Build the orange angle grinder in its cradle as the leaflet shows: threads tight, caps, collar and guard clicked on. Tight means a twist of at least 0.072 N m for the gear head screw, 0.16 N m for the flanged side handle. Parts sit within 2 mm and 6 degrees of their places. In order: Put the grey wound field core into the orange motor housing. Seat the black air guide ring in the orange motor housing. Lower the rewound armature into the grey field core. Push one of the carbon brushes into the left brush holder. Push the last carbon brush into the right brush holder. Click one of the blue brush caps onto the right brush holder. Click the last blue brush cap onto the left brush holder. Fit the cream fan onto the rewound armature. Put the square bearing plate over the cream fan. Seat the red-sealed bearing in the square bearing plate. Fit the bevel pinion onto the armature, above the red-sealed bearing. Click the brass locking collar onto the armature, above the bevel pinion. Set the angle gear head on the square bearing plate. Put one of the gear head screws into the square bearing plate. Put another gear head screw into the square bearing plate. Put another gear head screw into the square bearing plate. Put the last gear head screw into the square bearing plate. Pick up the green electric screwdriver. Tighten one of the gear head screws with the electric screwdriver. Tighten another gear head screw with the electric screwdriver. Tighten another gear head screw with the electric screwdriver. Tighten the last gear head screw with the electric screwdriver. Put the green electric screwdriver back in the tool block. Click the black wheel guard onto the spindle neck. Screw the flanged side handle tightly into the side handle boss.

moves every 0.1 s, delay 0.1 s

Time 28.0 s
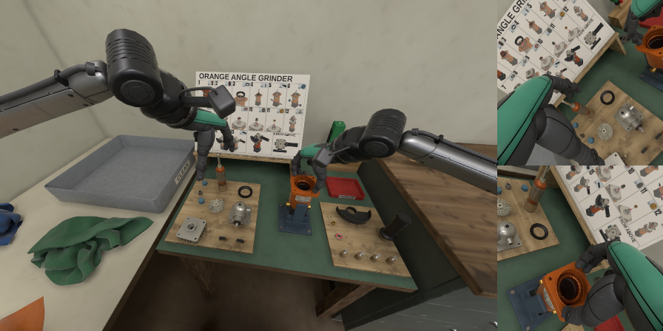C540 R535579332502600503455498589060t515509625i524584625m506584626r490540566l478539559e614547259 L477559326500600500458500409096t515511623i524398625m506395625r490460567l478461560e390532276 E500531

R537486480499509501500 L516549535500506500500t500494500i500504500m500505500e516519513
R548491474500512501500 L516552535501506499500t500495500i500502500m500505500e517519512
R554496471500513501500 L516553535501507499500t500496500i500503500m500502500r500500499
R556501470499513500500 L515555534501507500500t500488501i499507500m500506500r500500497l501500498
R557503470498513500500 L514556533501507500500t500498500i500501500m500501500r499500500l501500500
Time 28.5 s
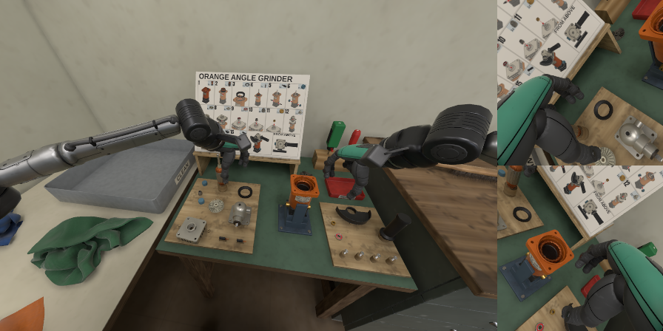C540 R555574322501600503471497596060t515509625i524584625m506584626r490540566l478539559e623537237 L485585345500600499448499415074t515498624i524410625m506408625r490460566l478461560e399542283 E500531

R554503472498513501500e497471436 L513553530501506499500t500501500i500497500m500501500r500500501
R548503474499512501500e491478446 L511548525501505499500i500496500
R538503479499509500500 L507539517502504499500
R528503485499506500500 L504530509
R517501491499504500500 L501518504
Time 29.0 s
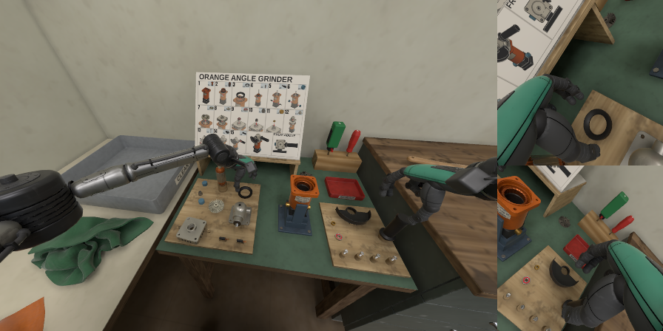C540 R582576308500600501492499600060t515509625i524584625m506584626r490540566l478539559e621523206 L491612360500600499439499421071t515496625i524410625m506410625r490460566l479461560e412554288 E500531

L500508501500500500500
hold
hold
hold
R500500500
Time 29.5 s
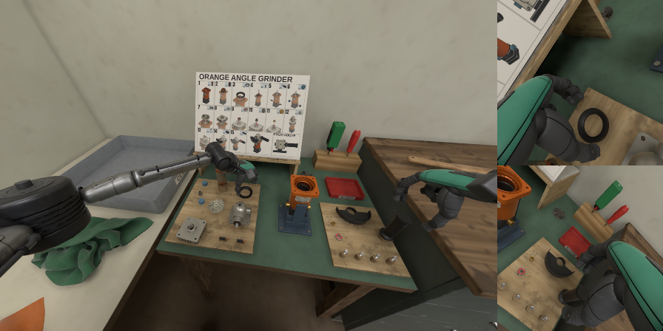C540 R587577305500600500496500600060t515509625i524584625m506584626r490540566l478539559e620522202 L492617361500600500439500421071t515496625i523410625m506410625r490460566l479461560e413556288 E500531

hold
R500500501
hold
R500500500
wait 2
L498507503
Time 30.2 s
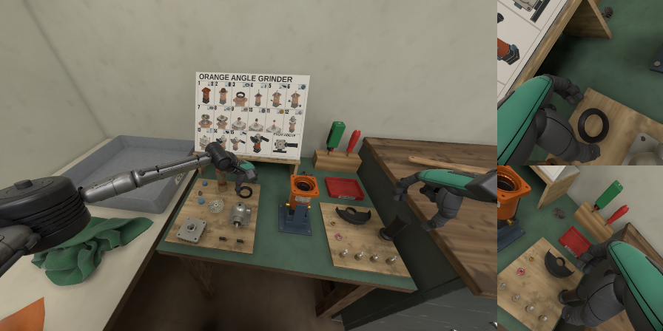C540 R587577306500600500496500600060t515509625i524584625m506584626r490540566l478539559e620522202 L492617361500600500439500421071t515496625i523410625m506410625r490460566l479461560e413556288 E500531

L497514505500499499500
L498516503e502504500
L499513501
L500507500
hold
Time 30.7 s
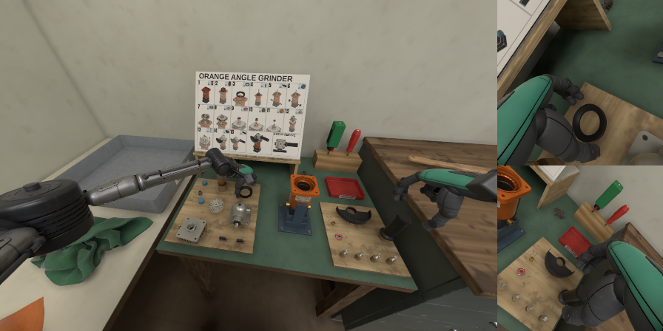C540 R587577305500600500496500600060t515509625i524584625m506584626r490540566l478539559e620522202 L491623362501600499440500420071t515496625i523410625m506410625r490460566l479461560e414558288 E500531

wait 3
L500500500
L500502500
L500504500
L500505499
L500504499
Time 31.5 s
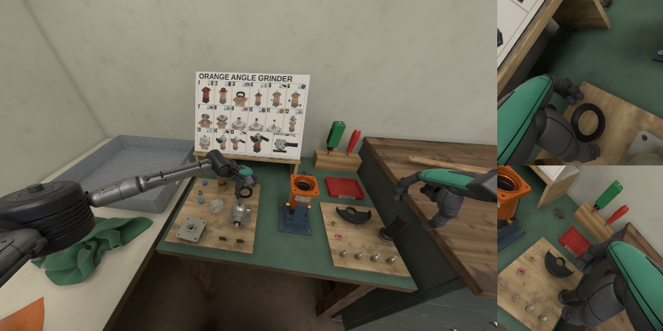C540 R587577305500600500496500600060t515509625i524584625m506584626r490540566l478539559e620522202 L491625362501600500440500420071t515496625i523410625m506410625r490460566l479461560e415559288 E500531

L500503500
Lm501500500
L500500500
L500499499
Lm500499501
hold
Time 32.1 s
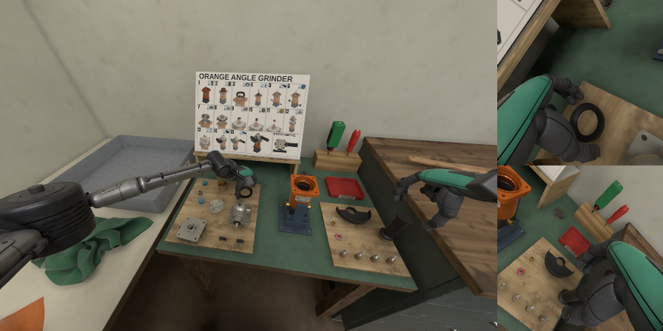C540 R587577305500600500496500600060t515509625i524584625m506584626r490540566l478539559e620522202 L491625362501600500440500420071t515496625i523410625m506410625r490460566l479461560e415559288 E500531

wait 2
L499501500t500497500i500504500m500504500
Lt500491500i500510500m500510500
Lt500489500i500511500m500512500
Lt500497500i500501500m500502500r500500499l500500499
Lt500491499i500503500m500504499r500500497l500500498
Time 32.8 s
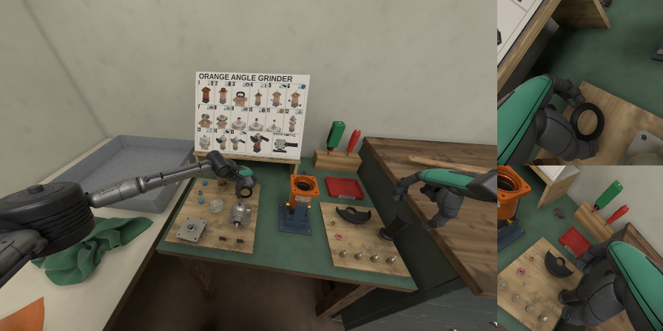C540 R587577305500600500496500600060t515509625i524584625m506584626r490540566l478539559e620522202 L491625362501600500440500420056t515489625i523418625m506418626r490460566l479461560e415559288 E500531

Lt501485498i500507499m500506498l500500497
L500500500t501484498i499508499m500508498r500500497
Lt501483498i499511499m500510498r500500497l501500497
Lr500500497
Lr500500497l501499498
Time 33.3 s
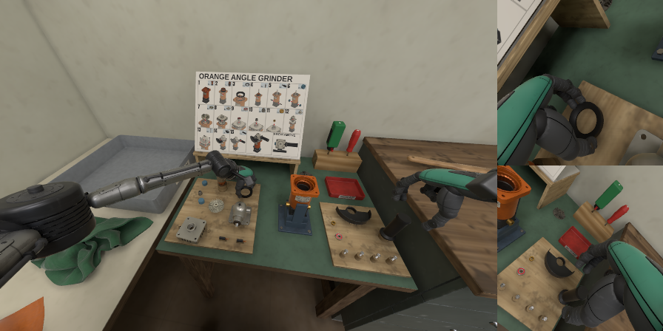C540 R587577305500600500496500600060t515509625i524584625m506584626r490540566l478539559e620522202 L491625362501600500440500420051t515486624i524420625m506419625r490460561l479461555e415559288 E500531

Lm500509499r500500497l500500498
L500497500
L501489499t501484498i499508499m500508499r500499498l500500498
L503479498t501485498i499507499m500507499l500499498
L506472496t501487498i499506499m500506499r499499498
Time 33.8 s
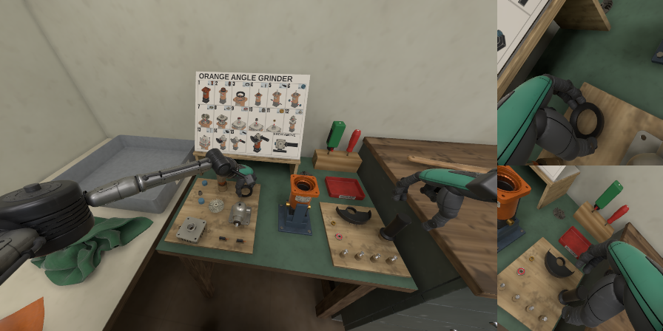C540 R587577305500600500496500600060t515509625i524584625m506584626r490540566l478539559e620522202 L491622361501600500440500420051t515486625i524420625m506420625r491460558l479460553e414558288 E500531

L511467493500501500500t501488499m500505499r499499499l500499499
L517461489500502500500t499509501i501496501m500497501r500501506l500501506
L523456485m500496501r500501507e504481507
L518468488500501501500t499508501l500501504
L508487495r500500502l500500502
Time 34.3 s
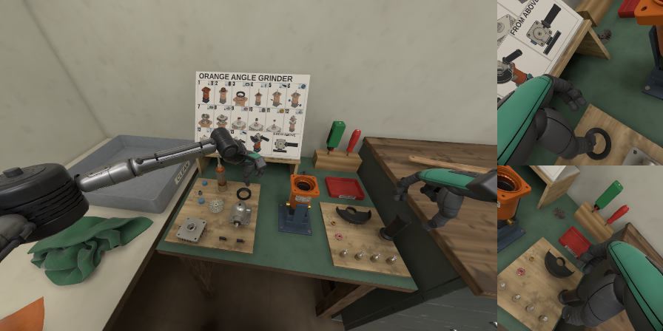C540 R587577305500600500496500600060t515509625i524584625m506584626r490540566l478539559e620522202 L500602356501600500438501421046t515483624i524422625m506422625r490460563l478461557e414551289 E500531

Lr500500502l500500502
Lr500500502
L499501500r500500502l501500501
L493505502500502500500
L486511505500505500500t500502500i500498500m500497500
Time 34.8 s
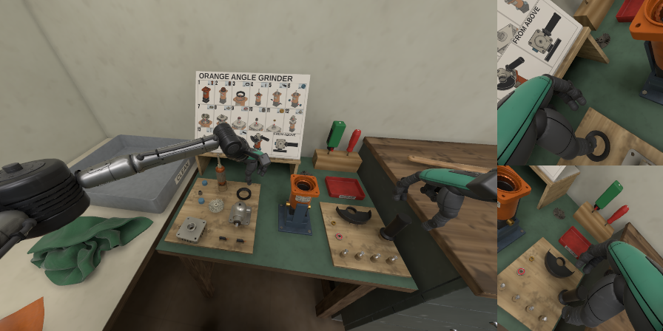C540 R587577305500600500496500600060t515509625i524584625m506584626r490540566l478539559e620522202 L499602356500600500437500422048t515485625i524422625m506422625r490460566l479461559e414550290 E500531

L481521507500507499500t500508500i500492500m500492500
L480528507500508499500t500512500i500489500m500489500
L483530505500507500500i500491500m500491500
L488529504500506500500
L493524502
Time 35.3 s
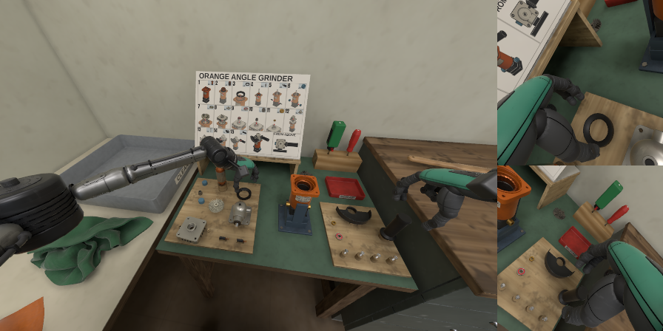C540 R587576305500600500496500600060t515509625i524584625m506584626r490540566l478539559e620522202 L490616359500600500428500431071t515496625i524410626m506410625r490460566l479461559e411556287 E500531

L498517500500502500500
L500508500500501500500
hold
L500500500
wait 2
L499502499
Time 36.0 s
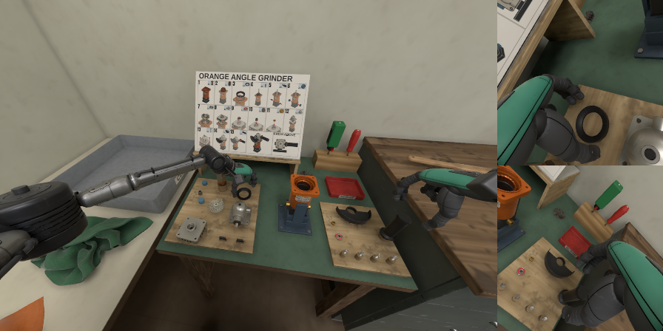C540 R587577305500600500496500600060t515509625i524584625m506584626r490540566l478539559e620522202 L490621359501600500427500432072t515497625i524410626m506410625r490460566l479461559e412558287 E500531

L499504499
L499505499
L500504500
L500504500
L500505500
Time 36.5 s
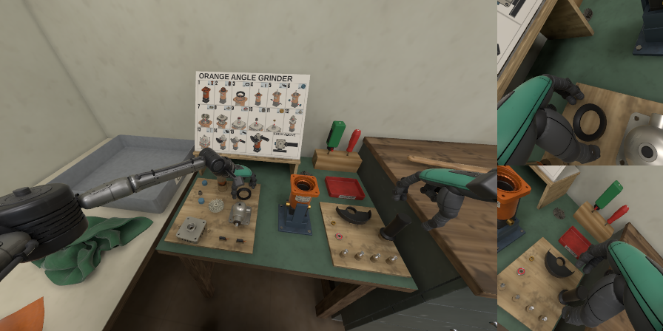C540 R587577305500600500496500600060t515509625i524584625m506584626r490540566l478539559e620522202 L489623359501600500427500432072t515497625i524410626m506410625r490460566l479461559e412559286 E500531

L500505500
L500504500e500499500
L500504500e500498501
hold
L500502500
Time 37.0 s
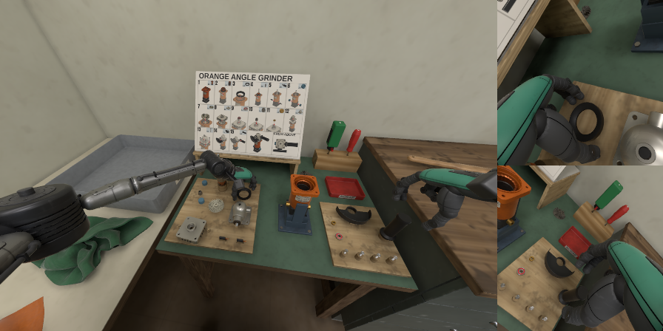C540 R587576305500600500496500600060t515509625i524584625m506584626r490540566l478539559e620522202 L490625359501600500427500432072t515497625i524410626m506410625r490460566l479461559e412559286 E500531

L500500500
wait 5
L499500500t500495500i500505500m500506501
Lt500490500i500510500m500511500
Lt500489500i500511500m500511500
Lt500498500i500501500m500501500
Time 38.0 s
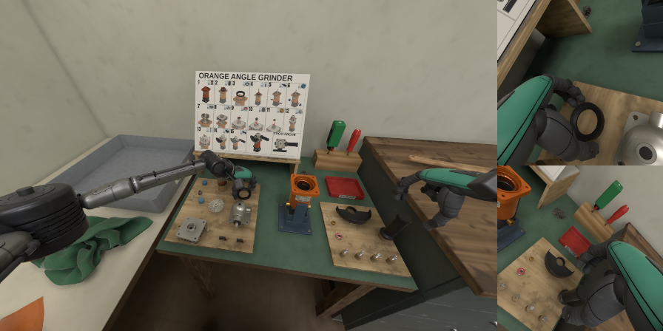C540 R587576305500600500496500600060t515509625i524584625m506584626r490540566l478539559e620522202 L490625359501600500427500432058t515490625i524417626m506418625r490460566l479461559e412559286 E500531

Lt501492499i499503499m500503499r500500498l500500499
Lt501486498i499506499m500506498r500500497l500500497
Lt501484498i499508499m500508498r500500497
Lt500483498i499510500m500510499r500500497l501500497
Lr500500497
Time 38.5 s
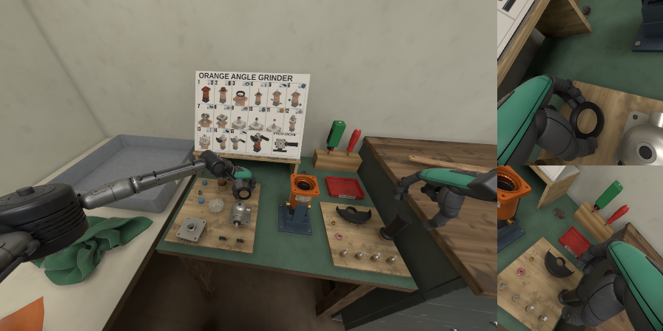C540 R587576305500600500496500600060t515509625i524584625m506584626r490540566l478539559e620522202 L489625359501600500427500432052t515486624i523419625m506419625r490460563l479461557e412559286 E500531

Li500510499r500500497l501499498
Lr500500497l500500498
Lt501484498i499508499m500508498l500500498
Lt501486498i499507499m500507498r500499497l500500498
L500495499t501488499i499506500m500506499l500499498
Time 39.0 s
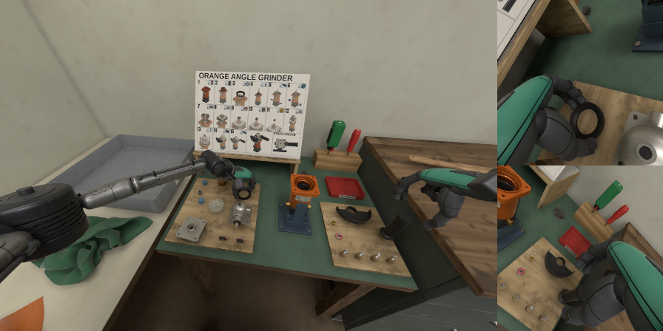C540 R587576305500600500496500600060t515509625i524584625m506584626r490540566l478539559e620522202 L490625359500600500427500432051t515487624i524420625m506421625r490460559l479460553e412559286 E500531

L501487499500499499500
L504478498r499499499l500499499
L507471496l500499499
L513464493500499500500r500498499
L518459489
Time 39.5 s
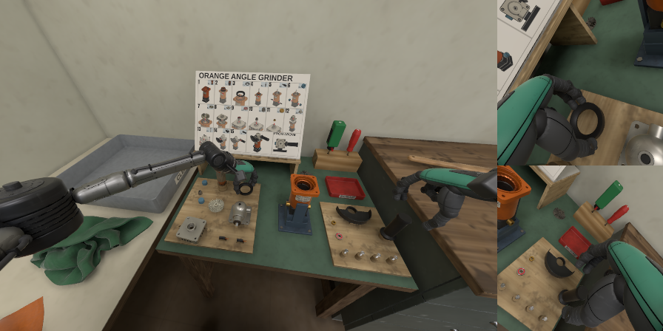C540 R587576305500600500496500600060t515509625i524584625m506584626r490540566l478539559e620522202 L492614358501600500428501431052t515487624i524420626m507421625r490459556l478459551e411556287 E500531

L524456486500498500500
L529453483e510478509
L534453480500498501500
L535454479
L537456478499498500500
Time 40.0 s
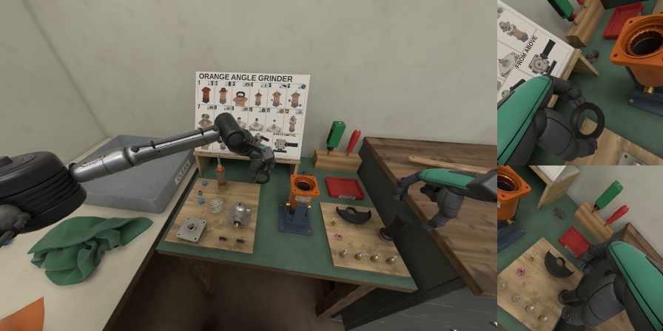C540 R587577305500600500496500600060t515509625i524584625m506584626r490540566l478539559e620522202 L509588348501600500430501429052t515487624i524420626m507421625r490457556l478458551e416544292 E500531

L539458478
L540464477500498500500
L540472476e531481507
L536487478500499500500
L527506484500499500500
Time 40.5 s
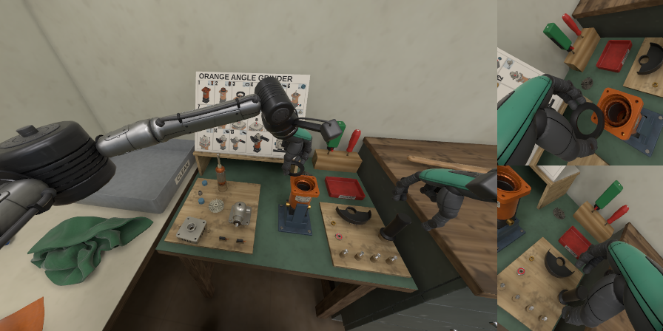C540 R587577305500600500496500600060t515509625i524584625m506584626r490540566l478539559e620522202 L528572337501600500432501427052t515487624i524420626m507421625r490457556l478458551e429537295 E500531

L517518490
L508519496500499500500
L502513499
L500506499
hold
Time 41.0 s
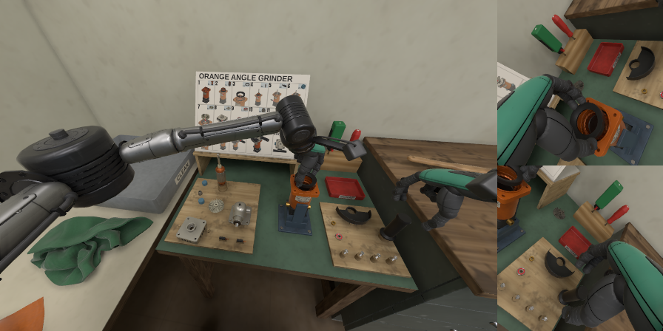C540 R587577305500600500496500600060t515509625i524584625m506584626r490540566l478539559e620522202 L535579333501600499433500426052t515487624i524420626m507421625r490457556l478458551e435539296 E500531

hold
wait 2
L500501500499500499500
L500503500
L500505501499500500500
L500505500
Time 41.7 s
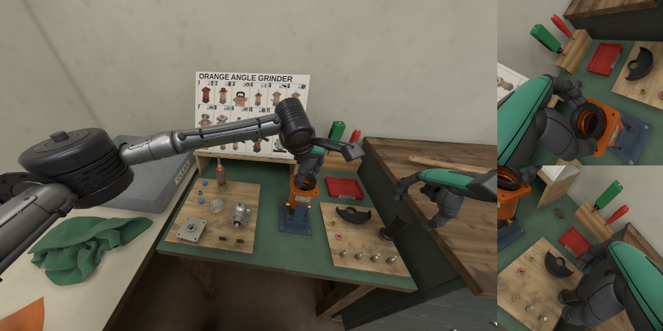C540 R587577305500600500496500600060t515509625i524584625m506584626r490540566l478539559e620522202 L535580333502600499433500426052t515487624i524420626m507421625r490457556l478458551e435540296 E500531

L500505499499500500500
L500504499
L500503500
hold
hold
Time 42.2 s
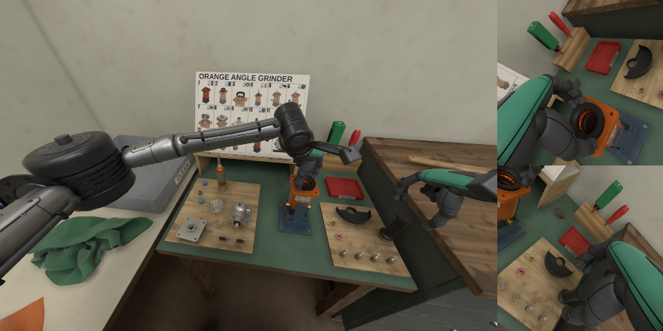C540 R587577305500600500496500600060t515509625i524584625m506584626r490540566l478539559e620522202 L535582334502600497433499426052t515487624i524420626m506420625r490457556l478458551e435541296 E500531

Lt501491499i500504499m500505499
Lt500497500i500501500m500502500
Lt500501500i500499500m500499500
Lt500501500i500499500
Lt500502500i500498500m500497500
L500501500t500502500i500497500m500497500
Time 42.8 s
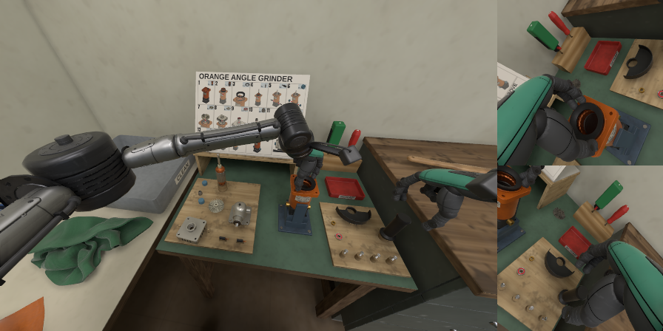C540 R587577305500600500496500600060t515509625i524584625m506584626r490540566l478539559e620522202 L535582333502600498433499426055t515489624i524419626m506420625r490457556l478458551e435541296 E500531

Lt500505500i500493500m500493500r500501501l500501501
Lt500506500i500491500m500490501r500503503l501503503
Li499491500m500490501r500502506l500502505
Li499493499m500497500
Lr500500503l500500502
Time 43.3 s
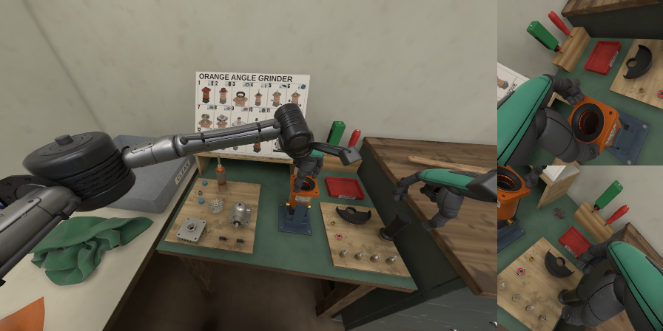C540 R587577305500600500496500600060t515509625i524584625m506584626r490540566l478539559e620522202 L535582333502600497433499426072t515496625i524409626m506408626r490460561l478461555e435541296 E500531

Li500501500m500502500r500500502l501500502
L500498500r500500502
L500493500i501503500m500501500r500500502l500500502
L500489500r500500502l500500502
L499492499r500500502
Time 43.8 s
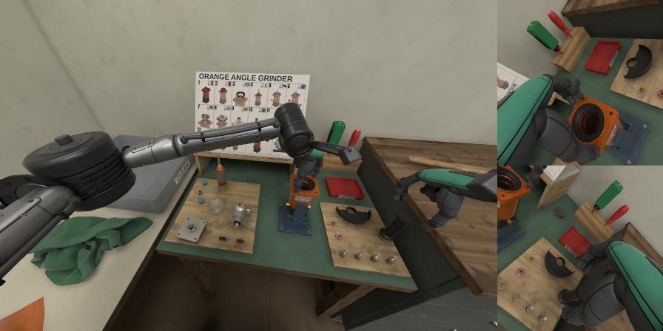C540 R587577305500600500496500600060t515509625i524584625m506584626r490540566l478539559e620522202 L535582334502600497433499426072t515496624i523409625m506410626r491460564l479461558e435541296 E500531

Ll500500501
L500500500
hold
hold
Lt500501500i498498501m500506499
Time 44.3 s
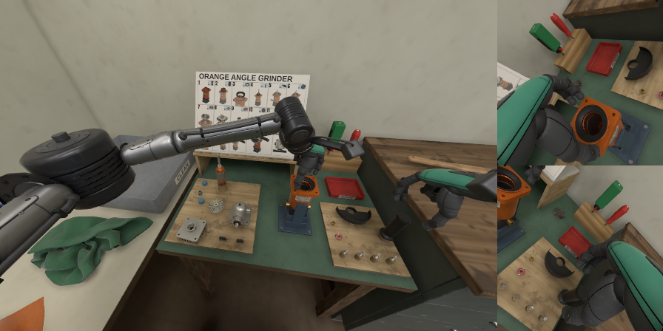C540 R587577305500600500496500600060t515509625i524584625m506584626r490540566l478539559e620522202 L535580333502600497433499426071t515496624i524410625m506411625r491460566l478461559e435540296 E500531

Lt500506500i496492501m499522491
Lt500512500i493488500m499541469
Lt500514499i493488498m500537456
Lm501519462
hold
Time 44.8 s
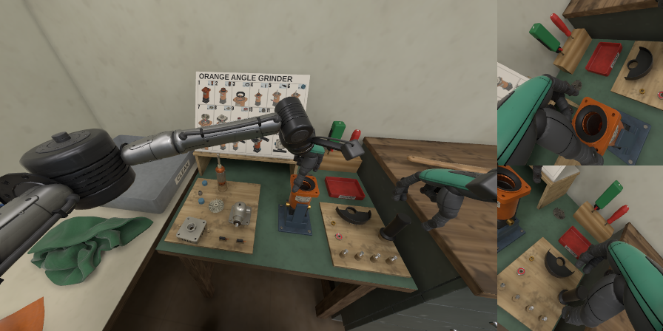C540 R587577305500600500496500600060t515509625i524584625m506584626r490540566l478539559e620522202 L535580333502600497433499426069t515509624i516396624m506455587r491460566l478461559e435540296 E500531

hold
hold
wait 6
L491494504501499500500
L481489509501498500500t500492502i500503501
L476488512501497500500t501487501i500508501e480493498
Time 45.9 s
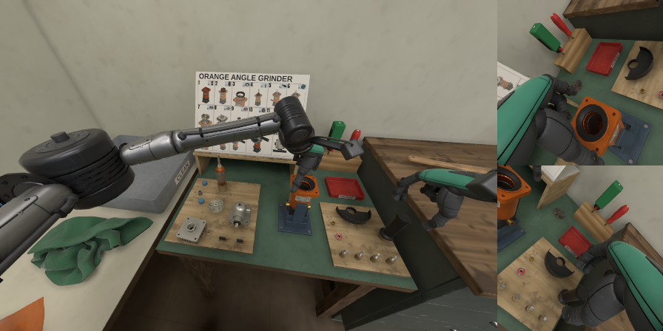C540 R587577305500600500496500600060t515509625i524584625m506584626r490540566l478539559e620522202 L532578335502600498434500425071t515512623i515395624m506456575r491460566l478461559e432539296 E500531

L475490513500497500500t501485501i500512501e481493498
L474492513500497500500t500489500i500510500
L474494513501497500500t500489500i500506499
L473496513501497500500t500487500i500507499
L473497513501497500500t500488500i500511500
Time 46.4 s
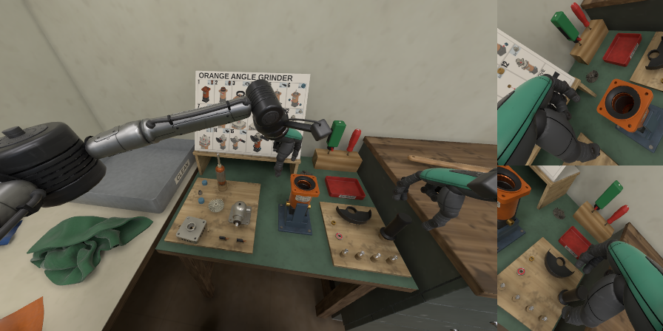C540 R587576305500600500496500600060t515509625i524584625m506584626r490540566l478539559e620522202 L520574341502600499438501422045t515493625i515410626m506456575r491460566l478461559e424537294 E500531

L473497514501497499500t500490500i500511500
L473497514500497499500t500491500i500512500
L473497514500497500500t500492500i500512500
L473498513501497500500t500501500i500503500m500500499e484497494
L473498513501497500500t500494498i500508498m500500498r500500499l501500499
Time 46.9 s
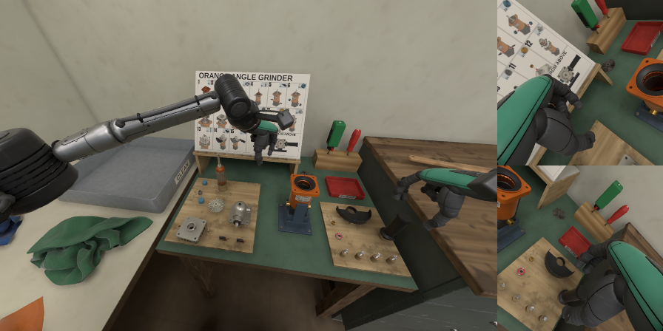C540 R587576305500600500496500600060t515509625i524584625m506584626r490540566l478539559e620522202 L505572348503600501442502418020t515477625i515427626m506456575r491460566l478461559e414538291 E500531

L473498513501497500500t500497500i500504500m501500500r499500500l501500500
L474500513501497500500t500495499i500506499m500500499
L474500514501498500500t500502501i500499501m500500501r500500501l500500501
L473500514500497500500t500498500i500502500
L473500513500497500500t501492498i501508498m500500498r500500498l500500498
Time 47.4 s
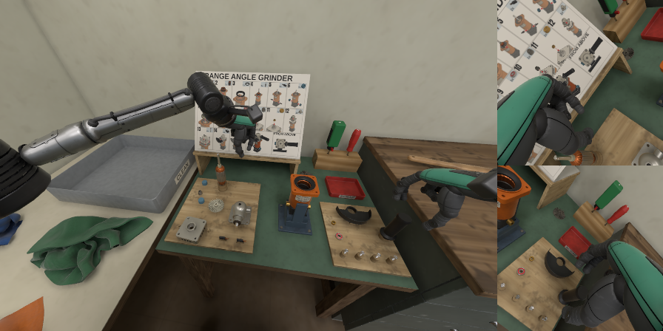C540 R587576305500600500496500600060t515509625i524584625m506584626r490540566l478539559e620522202 L491572355503600503447504416013t515473624i516433625m506456573r490460566l479461559e406538288 E500531

L473502513501497500500t499500500i499500500m500500501r499500500l500500501
L473503513501497499500t499503501m500500501r500500501l500500501e487500492
L474504513501497499500i499495501r500500501l500500501
L474506513501497500500
L478509511501497500500
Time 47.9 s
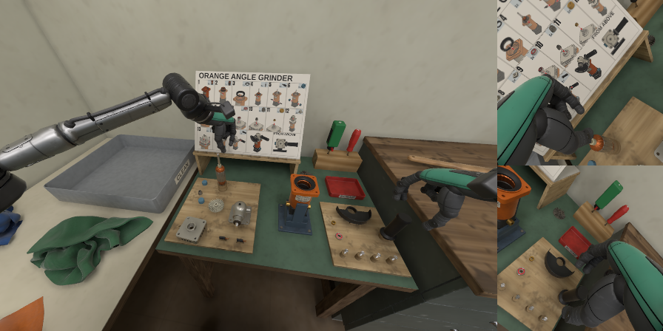C540 R587576305500600500496500600060t515509625i524584625m506584626r490540566l478539559e620522202 L476573363504600504452506413013t515473625i515433625m506456574r490460566l478461560e400538284 E500531

L483510509
L490511505
L496511501
hold
hold
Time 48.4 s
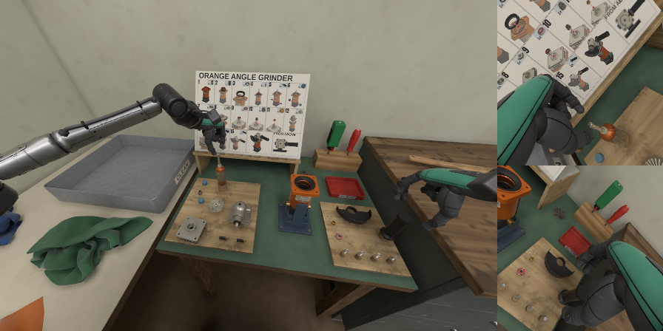C540 R587576305500600500496500600060t515509625i524584625m506584626r490540566l478539559e620522202 L468579366504600505454506411014t515474625i515433625m506456574r490460566l478461560e397541282 E500531

L501500500
hold
hold
hold
L499508500500499500500
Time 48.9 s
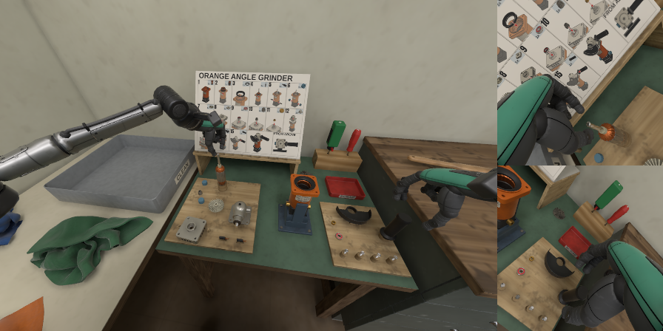C540 R587576305500600500496500600060t515509625i524584625m506584626r490540566l478539559e620522202 L469579366504600505454507411014t515474625i515433625m506456574r490460566l478461560e397541282 E500531

L498516500
L498520500
L499519500
L500519500
L500519500e500504499
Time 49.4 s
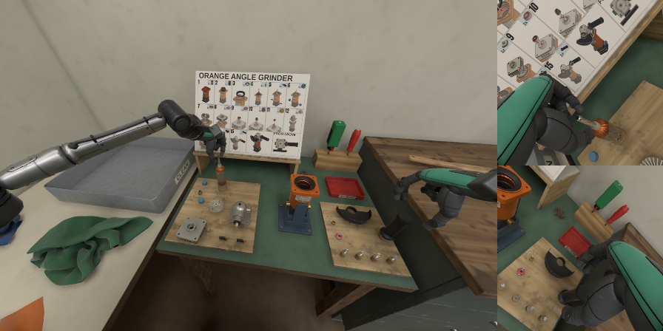C540 R587576305500600500496500600060t515509625i524584625m506584626r490540566l478539559e620522202 L468588366504600505455506411014t515474625i515433625m506456574r490460566l478461560e397545281 E500531

L500518500
L500516500
L500510499
hold
hold
